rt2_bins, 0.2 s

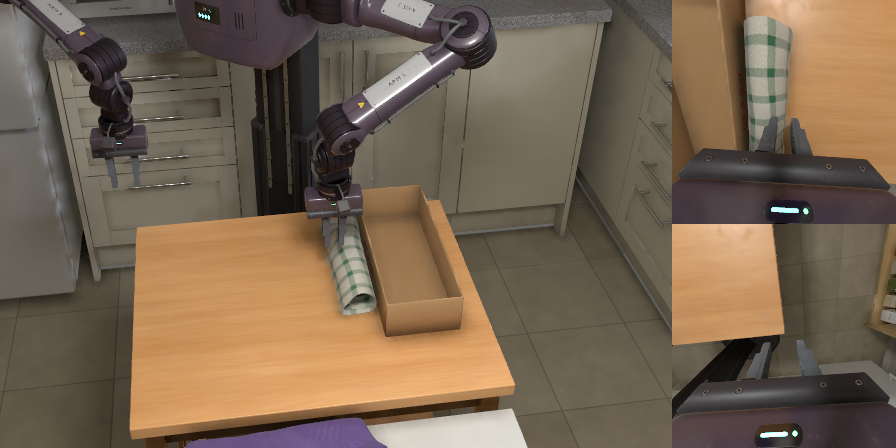R 371 -113 152, 0 0 -100, 58 -81 0, 36. L 274 336 94, 0 0 -100, 58 -81 0, 18. Base. Camera 1571 1046 1265, -70 -38 -61, -48 88 0

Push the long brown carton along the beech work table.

0 128 128 128 128 128 128 172 127 130 124 135 133 128 121 128 128 128
